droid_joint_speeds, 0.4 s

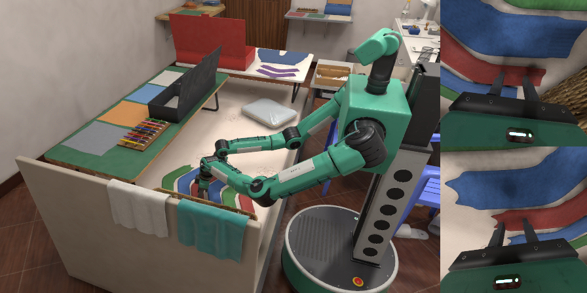R joints 40 -8 -29 50 1 -78 50, 725 -43 25, 25 -10 -96, 38 93 1, 40. L joints 53 13 -67 54 40 -70 59, 742 137 26, 25 8 -96, -31 95 0, 40. Torso joints 486. Base. Camera 266 1227 1150, 26 -78 -57, -95 -32 0

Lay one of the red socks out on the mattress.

[0.00, 0.00, 0.00, -0.03, 0.00, 0.03, 0.00, 0.64, -0.01, -0.01, 0.00, -0.02, 0.00, 0.02, -0.01, 0.63, 0.000, 0.000, 0.000, 0.000]
